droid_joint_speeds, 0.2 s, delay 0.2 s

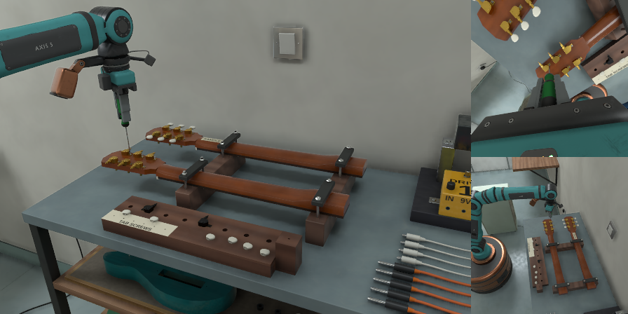R joints 13 13 73 1 93 -161, 773 -157 197, 0 1 -100, -52 -85 -1, 20. Base. Camera -72 -845 555, 83 37 -42, 39 -92 -4

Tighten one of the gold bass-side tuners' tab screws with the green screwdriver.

[0.00, 0.01, -0.05, 0.00, 0.05, 0.00, 1.00, 0.000, 0.000, 0.00]
